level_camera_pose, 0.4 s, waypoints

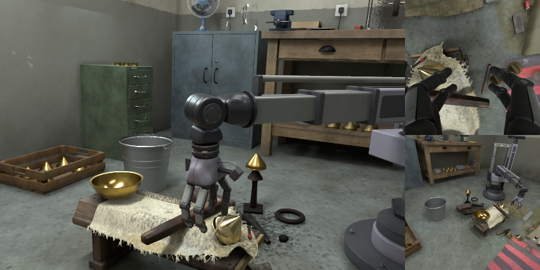R 22 345 716, 6 100 6, -57 8 -82, 69, tips 18 -45 147, 18 40 147, -18 40 147, -18 -40 147. Camera 662, 1 21 98, 100 -3 0
R505586429506600506443508418069t500500500i500500500m500500500r500500500

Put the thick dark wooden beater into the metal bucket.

R499586436508599509414511451060t500508500i500496499m500496499r500504499
